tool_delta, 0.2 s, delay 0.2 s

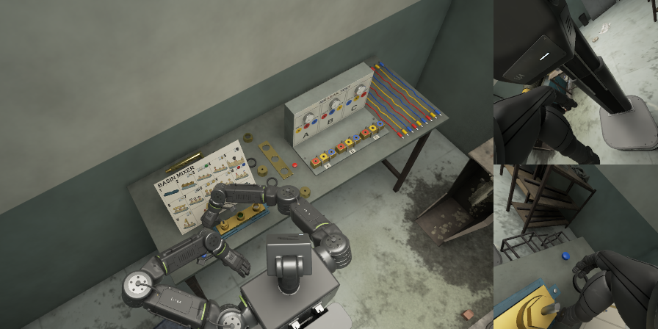R -279 1617 664, 1 100 -1, -64 0 -77, 60, tips 13 3 104, 20 76 105, 5 76 105, -8 34 56, -18 33 50. L -162 1472 431, 0 100 1, -86 -1 52, 78, tips 12 7 104, 18 -82 106, 4 -85 105, -10 -85 102, -24 -85 87. Base. Camera 1692, -7 85 52, 100 8 0

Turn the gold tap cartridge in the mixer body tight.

R524460499500500500501t500500500i500500500m500500500l499500500 L499499500500500500499t500500500i500497499m500500500r500500500l500500500
